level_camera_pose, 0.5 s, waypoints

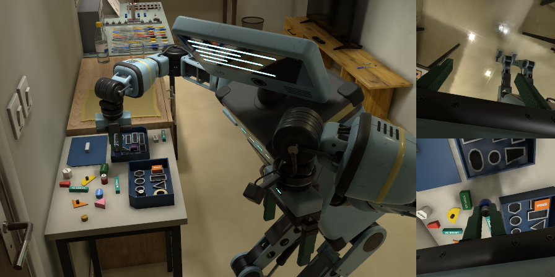R -303 764 1212, -1 100 0, 98 1 18, 15. L 140 545 569, 0 100 0, -37 0 93, 110. Base. Camera 1641, 0 52 86, 100 0 0
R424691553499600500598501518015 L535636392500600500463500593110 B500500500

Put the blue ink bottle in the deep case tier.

R444693534500600500598500518000
